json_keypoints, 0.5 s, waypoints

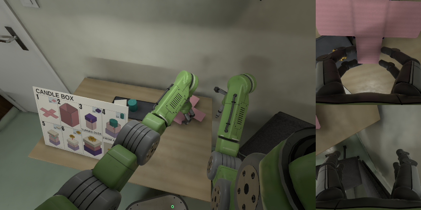R 488 -472 78, 24 -27 -93, 62 -70 36, 126, tips 18 -74 146, 18 75 147, -18 74 147, -18 -74 147. L 499 -216 45, 0 0 -100, -75 -66 0, 54, tips 18 35 137, 18 -35 138, -18 -35 137, -18 35 137. Base. Camera 106 -18 725, 58 -12 -80, -21 -98 0
{"right": {"points": [459.8, -439.6, 189.9, 443.1, -420.7, 51.7, 533.9, -522.5, 104.0], "thumb": [18.4, -73.7, 146.4], "index": [18.4, 74.6, 146.7], "middle": [-18.4, 74.1, 147.0], "ring": [-18.4, -74.3, 146.6]}, "left": {"points": [498.9, -215.7, 165.0, 471.1, -240.1, 45.0, 526.3, -191.3, 44.9], "thumb": [18.4, 34.8, 137.1], "index": [18.4, -34.9, 138.2], "middle": [-18.4, -34.6, 137.3], "ring": [-18.4, 34.6, 137.4]}, "base": [0.0, 0.0, 0.000]}

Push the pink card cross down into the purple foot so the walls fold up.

{"right": {"points": [468.6, -422.6, 204.6, 451.8, -403.7, 66.4, 542.6, -505.5, 118.7], "thumb": [18.4, -74.4, 146.9], "index": [18.4, 74.5, 146.8], "middle": [-18.4, 74.0, 147.0], "ring": [-18.4, -73.7, 146.8]}, "left": {"points": [462.2, -187.3, 188.0, 437.7, -217.7, 68.1, 486.5, -157.5, 67.9], "thumb": [18.4, 37.0, 137.3], "index": [18.4, -36.9, 137.2], "middle": [-18.4, -36.5, 137.3], "ring": [-18.4, 36.6, 137.4]}, "base": [0.1, 0.0, 0.000]}
